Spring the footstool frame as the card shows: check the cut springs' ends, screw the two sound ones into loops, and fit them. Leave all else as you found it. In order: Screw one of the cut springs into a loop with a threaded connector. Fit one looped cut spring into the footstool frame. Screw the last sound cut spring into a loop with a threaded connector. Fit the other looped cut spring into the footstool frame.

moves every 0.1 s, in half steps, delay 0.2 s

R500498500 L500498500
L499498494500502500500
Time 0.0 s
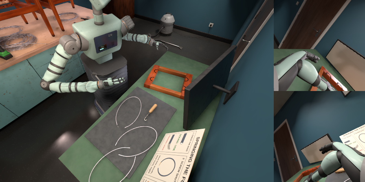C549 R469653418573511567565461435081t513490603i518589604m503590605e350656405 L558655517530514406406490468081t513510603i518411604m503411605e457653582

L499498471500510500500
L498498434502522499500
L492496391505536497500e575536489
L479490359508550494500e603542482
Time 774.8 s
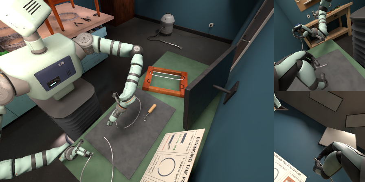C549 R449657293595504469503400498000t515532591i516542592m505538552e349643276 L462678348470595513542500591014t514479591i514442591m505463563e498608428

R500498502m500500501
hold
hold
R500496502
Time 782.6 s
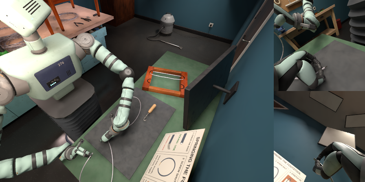C549 R449657293595504469503400498000t515531592i516542592m505538553e349645277 L451704331476595520564500577000t515469590i517458591m506463558e484630403

R500480502 L497486503t502487493i503511492m500500498
R499480504 L497486503t501489494i502510493m500500497
R499482504e506490493 L500488502
R500488502 Lm500500498
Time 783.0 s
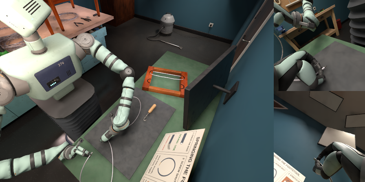C549 R449654293595504469503400498000t515531592i516542592m505538553e348643276 L451702331476595520564500577000t515469590i516458591m506463557e485629403

L500496502t502489494m500499498
hold
hold
R503476523497496497500 L511484498498500500500
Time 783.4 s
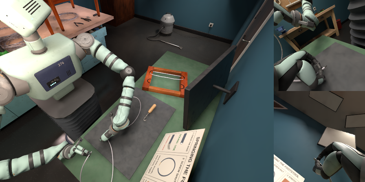C549 R449652293595504469503400498000t515531592i516542592m505538553e348641275 L451701331476595520564500577000t515469590i516458591m506462553e486628403

R506454543495490495500 L522470495495498497500
R509448547495488495500 L524466495495496495500
R509448547495488495500t502516491i504485487 L524468494495494495500
R509448547494488492500t502518489i504483485 L522468493495496497500
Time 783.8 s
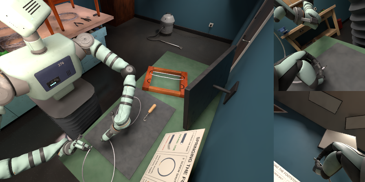C549 R450646299596501473501400500000t515531592i516542592m505538553e349641274 L454697329478596517563501577000t515469590i516458591m506462553e487627404

R509448549494488492500t503520487i505482483 L522468493495496497500
R507448547495488495500t503522484i505480480e527488492 L524468494495496495500
R507448547495488495500t504524482i506479478 L522466493495496495500
R509448547494488492500t504525481i506478477 L522466493495496497500
